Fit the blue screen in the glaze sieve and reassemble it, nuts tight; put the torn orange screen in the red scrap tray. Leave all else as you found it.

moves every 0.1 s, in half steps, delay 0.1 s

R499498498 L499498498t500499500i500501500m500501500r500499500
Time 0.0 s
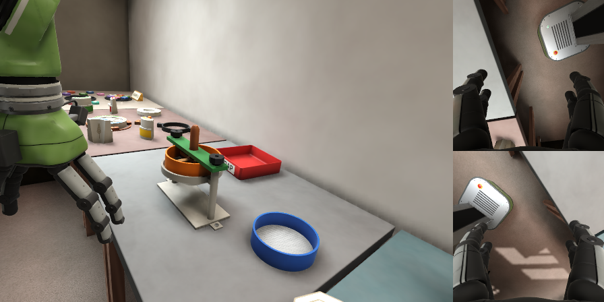C520 R447556314501600503600499499126t518426647i518574647m482574647r482426647e380521286 L393556383505600494407502462126t518574647i518426647m482426647r482574647e321511358

R497496505502498499500t500506500i500494500m500494500r500506500 L497498500502508499500t500494500i500506500m500506500r500494500
R496492517503496497500t500512500i500489500m500489500r500511500 L496496501503520497500t500488500i500512500m500512500r500488500
R494484536509494495500t500511500i500489500m500489500r500511500 L494492502506542495500t500489500i500512500m500512500r500488500
R490476557514490491500t500509499i500490499m500490499r500510499 L492486506509566492500t500491500i500511500m500511500r500489500
R482466576517486489500t500506500i500489500m500489500r500511500 L491482508514590489500t500494500i500511500m500511500r500489500
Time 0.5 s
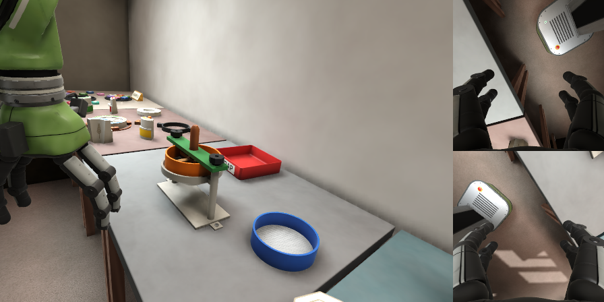C520 R447553320504600507600496502108t518438647i518562647m482562647r482438647e381522286 L393555383506600496402506483107t518562647i518439647m482439647r482561647e320511358

R471460588521482488500t500505500i500489500m500489500r500511500e503510500 L489480509518608488500t500495500i500511500m500511500r500489500e477494491
R457454592524480485500t500505500i500495500m500495500r500505500e499502498 L488480510522616489500t500495500i500504500m500509500r500496500e478504492
R443452588524480483500t500507500i500496500m500496500r500504500 L488478510524618491500t500493500i500504500m500504500r500496500
R431452583524480483500t500508500i500496500m500496500r500504500 L488478510526618494500t500492500i500504500m500503500r500496500
R424452578524480483500t500501501i500491500m500491500r500509500 L489478509527618496500t500493500i500518499m500517499r500482499
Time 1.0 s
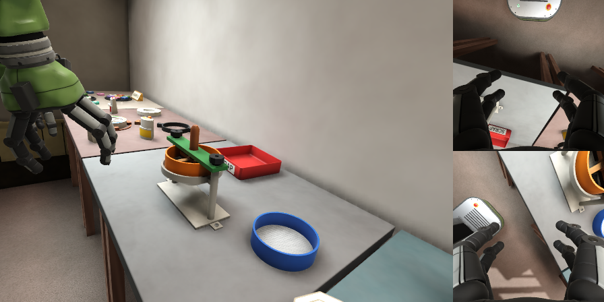C520 R438543344515595527597481517088t518448647i518551647m482551647r482449647e381525285 L391550387516599502434509574087t518552647i518449647m482451647r482551647e314510356

R426456568521482485500t500516499i500469496m500469496r500531496 L489480509530616499500t500502500i500501500m500501500r500499500
R434460559519486485500t500501500i500499500m500499500r500501500 L489480509533616499500t500501500i500501500m500500499r500499500
R450470546514490489500t500510499i500492499m500492499r500508499 L490478510534616501500t500499500i500493500m500492500r500507500
R467480529509492492500t500494500i500516501m500516501r500484501 L490478510537614501500m500496500
R483488514i500510500m500510500r500490500 L490480510538614502500
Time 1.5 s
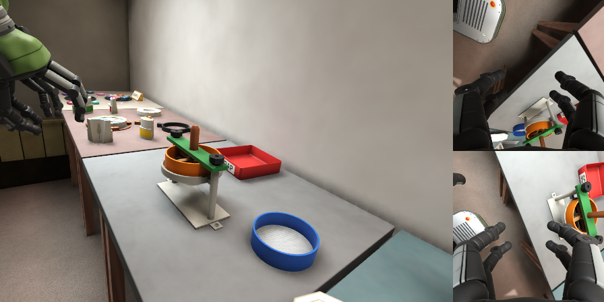C520 R422533360523588543590465525064t518458647i518537646m482537646r482463646e381529283 L388544390524597509532483593079t518549647i518454647m482454646r482546647e307505353

R493496504503498500500 L489480509541612505500
R497498500 L489480509543612509500
L489478509546612509500
L489480509547612510500
L489480512549610512500
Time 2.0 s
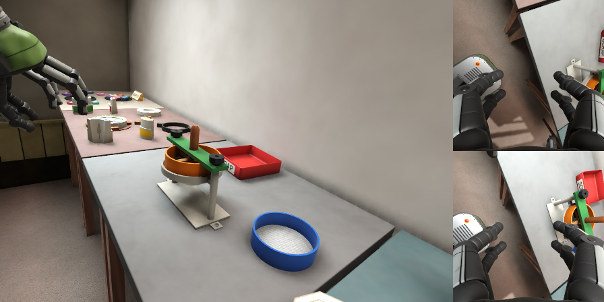C520 R421532361522587545590464525079t518452647i518547647m482547647r482453647e381530283 L386539393533593517593465512080t518548647i518452647m482452647r482548647e301503349

L490480510551608515500
L490480510552608517500
L490480510550600516500
L491482508547588516500
L494486505537568514500
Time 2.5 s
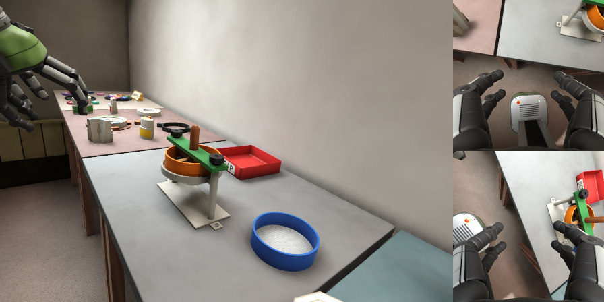C520 R421532361522587545590464525079t518452647i518548646m482548646r482452646e381530283 L384533396541588524555497417080t518548647i518452647m482452647r482548647e296507346

R500500500 L495492504526546510500
L497496503514524504500
hold
hold
hold
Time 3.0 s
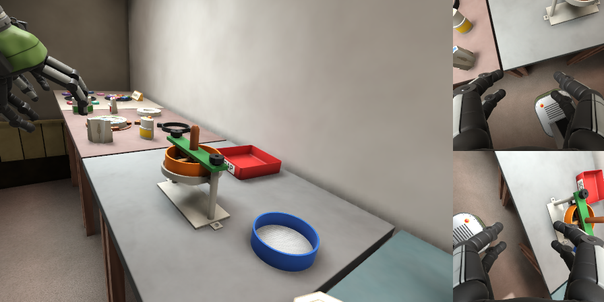C520 R421532361522587545590464525079t518452647i518548646m482548646r482452646e381530283 L383532397543586525535510407080t518548647i518452647m482452647r482548647e295508345

B503499498
B511496495
B522491489
B533487484
B542483479
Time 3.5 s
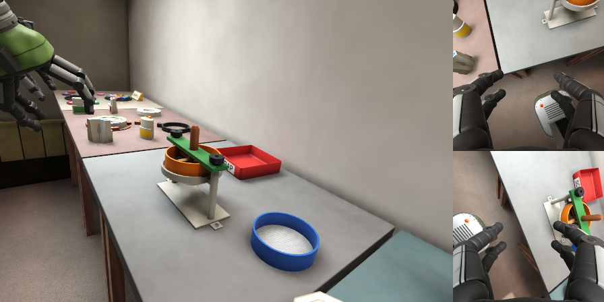C520 R426531361524586544590463523079t518452647i518548646m482548646r482452646e385530284 L389531397545586525533509406080t518548647i518452647m482452647r482548647e300508348

B549480475
B555478472
B557477471
B557477471
B556477471
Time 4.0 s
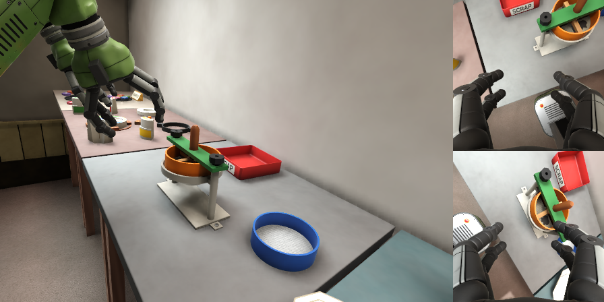C520 R460532365527587541592464515079t518452647i518548646m482548646r482452646e408530291 L427532404546587520524509403080t518548647i518452647m482452647r482548647e329508362

B552479474
B546481477
B538485481
B528489485
B518493490
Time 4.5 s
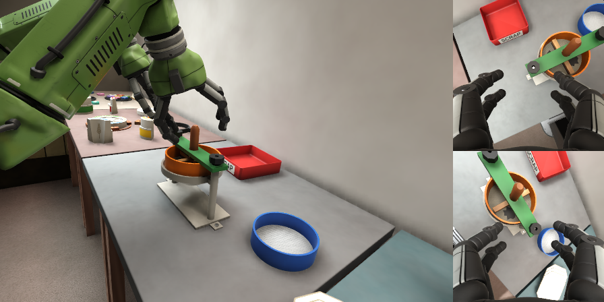C520 R491532364531587539593464506079t518452647i518548646m482548646r482452646e434530295 L461532406547587516516510402080t518548647i518452647m482452647r482548647e363508374

hold
hold
hold
hold
hold
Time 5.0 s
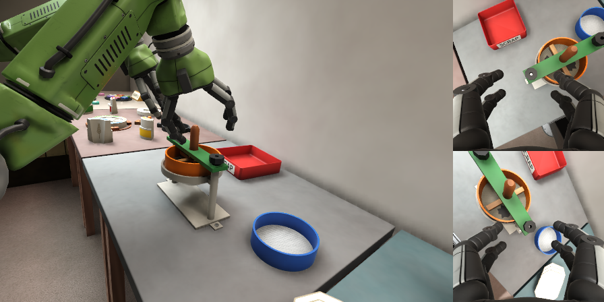C520 R491531363532587539593464506079t518452647i518548646m482548646r482452646e436530295 L462532405548586516515510402080t518548647i518452647m482452647r482548647e365508374

hold
hold
hold
hold
hold
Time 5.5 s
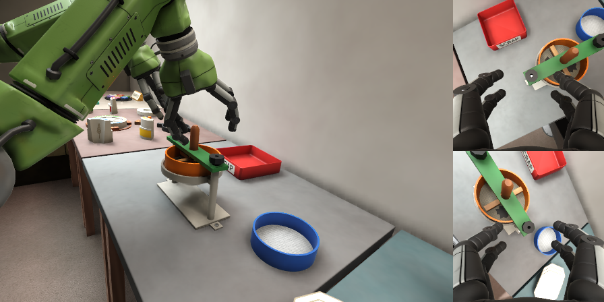C520 R492532364531587539593464506079t518452647i518548646m482548646r482452646e436530296 L463532406548587516515509402080t518548647i518452647m482452647r482548647e365508374

Rt500501500i500499500m500499500r500501500 Li500501500r500499500
R503504500495498504500t500506500i500494500m500494500r500506500 L500504500497498505500t500494500i500506500m500506500r500494500
R508508501488498507500t500512500i500488500m500488500r500512500e506496508 L504508499495496512500t500488500i500512500m500512500r500488500e530502512
R517514502477496513500t500511500i500488500m500488500r500512500 L508514501489494524500i500512500m500512500r500488500
R525522503468494521500t500511500i500489500m500489500r500511500 L511522501484492534500t500490500i500512500m500512500r500488500
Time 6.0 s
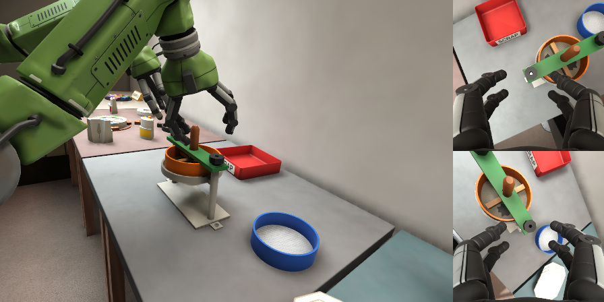C520 R492533363528590534594467509064t518460647i518540647m482540647r482460647e437528297 L463533406542590514516508402064t518540647i518459647m482460647r482541647e368508375

R529526504465492526500t500504499 L511528501482490541500t500496499i500506499m500506499r500494499
R529528504463490528500t500501500i500499500m500499500r500501500 L513528500481488544500t500499500i500501500m500501500r500499500
R523532502466492525500t500502500i500497500m500497500r500503500e524458527 L512532498485488538500t500497500i500503500m500503500r500497500e589506530
R518538500474494519500t500513497i500483496m500483496r500517496 L509538498488490530500t500487497i500517496m500517496r500483496
R510538500482496512500t500502500i500498500m500498500r500502500 L503538497492494522500t500498500i500502500m500502500r500498500e541514513
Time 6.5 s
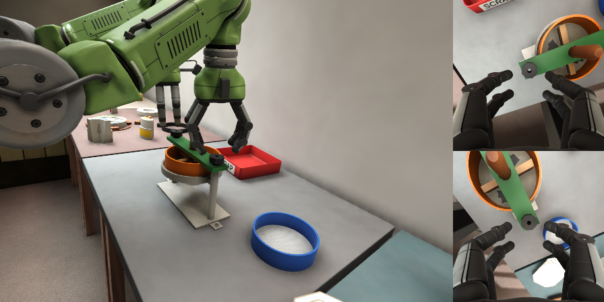C520 R499541363505600506597494521048t518468647i518532647m482532647r482468647e448513308 L465541406508600503524501403048t518532647i518468646m482468647r482532646e389504382

R503534497e506494508 L497534497
R497526497498498501500i500508502m500508502r500492502 L497526497
R496514498t500500501i500500501m500500501r500500501 L496514498500500500500t500499501i500500501m500500501r500500501
Rt500507500i500492500m500492500r500508500 L496506498t500492500i500508500m500508500r500492500
Rt500512500i500488500m500488500r500512500 Lt500487500i500512500m500512500r500488500
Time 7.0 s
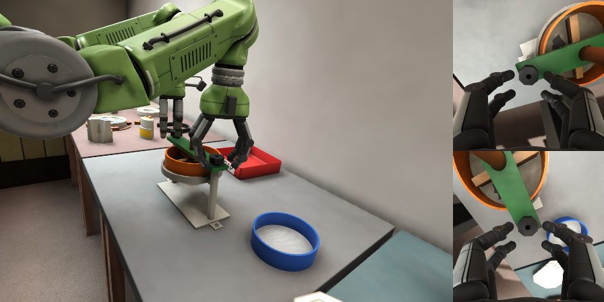C520 R500548363500600500597500524043t518470647i518529647m482529647r482471647e450511310 L465548405500600500526500403043t518530647i518471647m482471647r482529647e395508384

R500500500t500513500i500488500m500488500r500512500 L500500500t500487500i500512500m500512500r500488500
Rt500502499i500497499m500497499r500503499 Lt500497499i500503499m500503499r500497499
Rt500510496i500486495m500487495r500513495 Lt500490495i500515494m500513495r500487495
Rt500521490i500471486m500474487r500526487 Lt500479490i500529486m500525487r500475487
Rt500528487i500462479m500466481r500534481 Lt500472486i500538479m500533481r500467481
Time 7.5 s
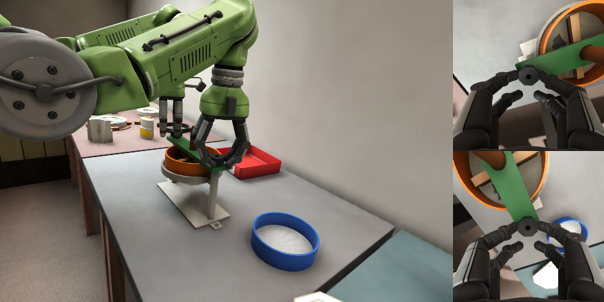C520 R500548363500600500597500524025t518479646i518520646m482508642r482492642e450512310 L465549405500600500526500403025t518521646i518479646m482491642r482509642e395508384

Rm500476486r500524486 Li500537480m500523486r500477486
Rt500529486i500461479m500478487r500522487 Lt500471486i500539479m500521488r500479488
R502498499500484500500 L500496497500484500500
R506498501500462500500e503484503 L501496494500460500500
R508498504500434500500 L504496489500432500500
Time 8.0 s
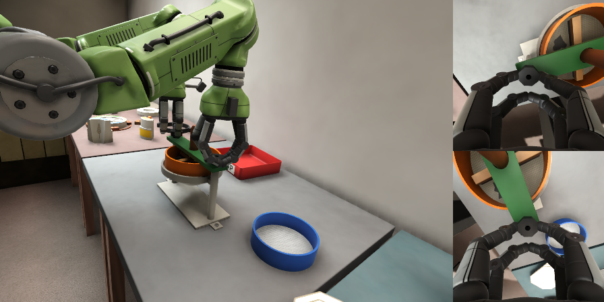C520 R500549363500600500595500531024t519479646i518519646m482505641r482495641e450512310 L465549405500600500533500406024t518520646i518480646m482495640r482505640e395508384

R511498507500410500500 L507498486502408499500
R510498510500396500500 L510498487500394497500
R510498512502392499500 L512496490499390498500
R507498515502392499500 L515496493500390500500
R504498515500392500500e509492511 L516496495500390500500
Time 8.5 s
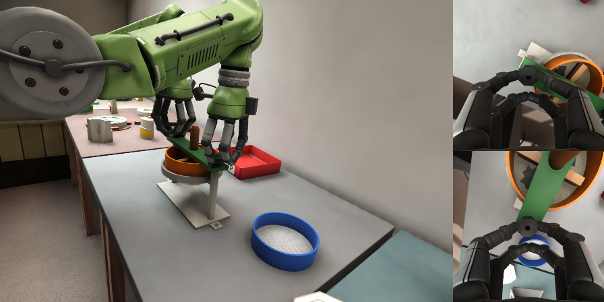C520 R503549366500600500539500592024t519479646i518519646m482505641r482495641e451506312 L468549402500600500593500464024t518520646i518480646m482495640r482505640e398512384

R500498516500392500500e507498512 L516496497500390500500
R498498517502390499500e506502511 L515498503500390500500
R494498515502390499500e502498509 L515496506500390500500
R491498515500392500500e502498509 L512496508502390499500
R489498512500392500500e499498506 L512498511502390499500
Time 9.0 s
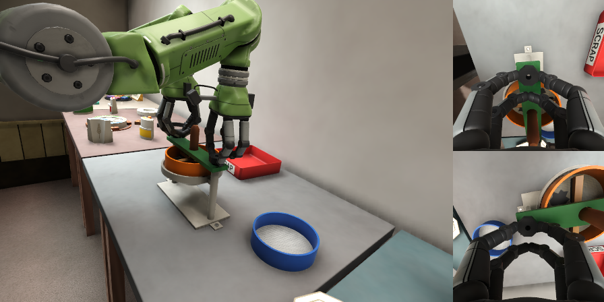C520 R502548370500600500445500584024t519480646i518519646m482505641r482495641e453505314 L472549403499600500581501558024t518520646i518480646m482495640r482505640e403514385

R488498510500390500500e497500503 L509498514500390500500
R485498507502392499500e496500501 L504496515500390500500
R484498505502392499500e493502498 L503496516500390500500
R483498501500392500500e492504496 L500496516500390500500
R483498498500390500500e493508495 L497496515500390500500
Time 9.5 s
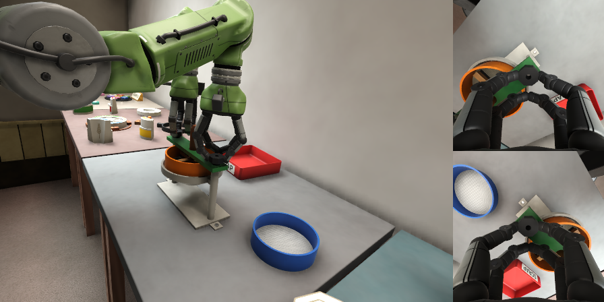C520 R499548372500600500400500501024t519480646i518520646m482505641r482495641e452505314 L474549407500600499495501600024t518520646i518480646m482495640r482505640e405514387

R483498496500390500500e491506492 L493498514500390500500
R484498493500390500500e490506490 L490496513500390500500
R486498489500392500500e490504488 L488496510500390500500
R489498486500392500500e490504488 L485498507501390502500
R492498484500390500500e491504486 L484498505500390500500
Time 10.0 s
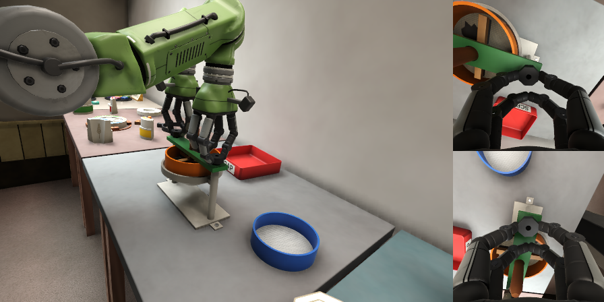C520 R495548370500600499443499418024t519480646i518520646m482505641r482495641e449506312 L472549411500600500414500551024t518520646i518480646m482495640r482505640e404514387

R495498484500390500500e493504488 L481496502500390500500
R497498484501390502500e494506489 L482496500500388500500
R502498483501392502500e494502489 L483498496500388500500
R504498483502392499500e495500491 L484498493500390500500
R507498484502390499500e496498493 L484496490500390500500
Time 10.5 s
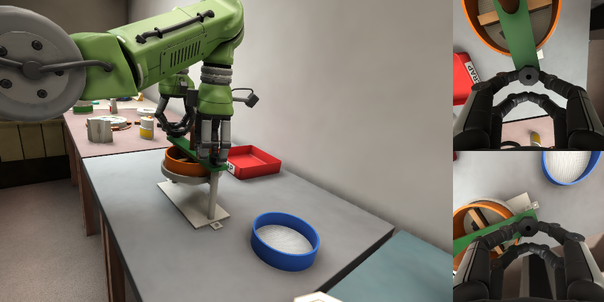C520 R495548365500600500546500411024t518480646i518520646m482505641r482495641e447507309 L467549410500600500415500447024t518520646i518480646m482495640r482505640e400514386

R510498487500390500500e499492496 L487498487500390500500
R512498490500392500500t500528487i501460477m500478487r500522487e503492500 L490498485500390500500
R511498494500422500500e503496500 L493498488500420500500
R505498496500464500500 L498498494499464498500
R500498500
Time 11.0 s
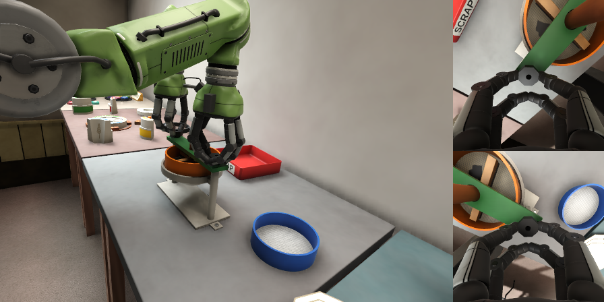C520 R497548363500600500594500465024t518480646i518520646m482505641r482495641e447506308 L465549408500600500473500404024t518520646i518480646m482495640r482505640e397514385

L500498500500500500500
hold
Le493486498
hold
hold
